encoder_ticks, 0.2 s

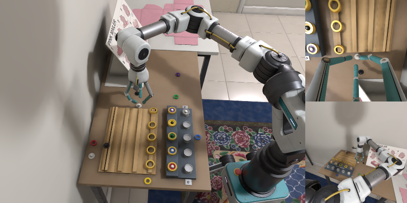R joints 111 58 -88 92 -86 97 -104, 600 -290 47, -1 1 -100, 75 -67 -1, 28, tips 0 -20 200, 18 10 199, -18 10 199. Torso joints 163. Camera 651 394 907, -10 -61 -79, -99 14 2
3311,2712,1045,3096,1066,3152,862,28,0,-20,200,18,10,199,-18,10,199,163

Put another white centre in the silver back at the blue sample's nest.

3303,2713,1042,3093,1055,3138,864,28,0,-20,200,18,10,199,-18,10,199,163
